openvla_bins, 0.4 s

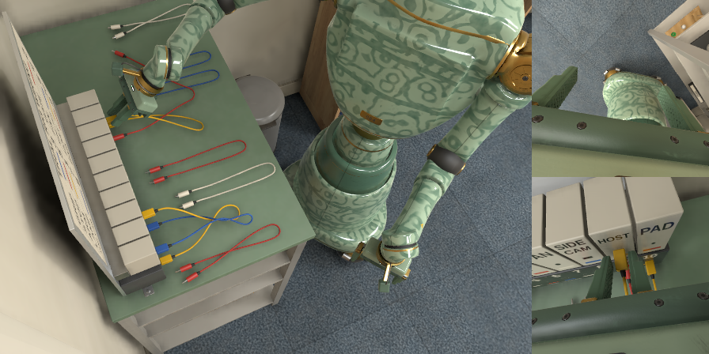R -378 -150 1234, -72 55 43, -41 -83 37, 22. L 289 242 1304, -8 44 90, -87 -47 16, 110. Base. Camera 2041, 8 -44 -89

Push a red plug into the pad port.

133 122 121 129 129 128 51 128 128 128 128 128 128 255 128 128 128
